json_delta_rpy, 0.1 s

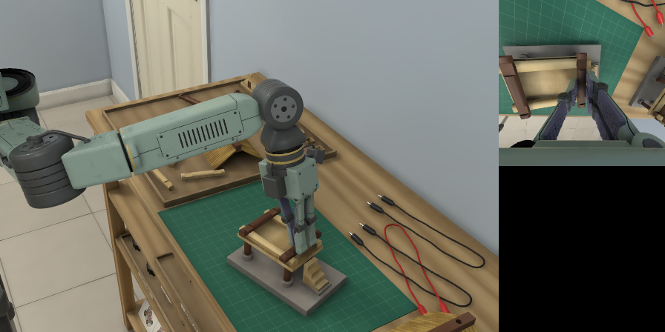R 608 -494 100, 8 -25 -96, 30 -92 27, 14. Base. Camera 159 -1139 779, 39 73 -56, 88 -47 1

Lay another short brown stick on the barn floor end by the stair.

{"arm": {"grip": 0.16}}
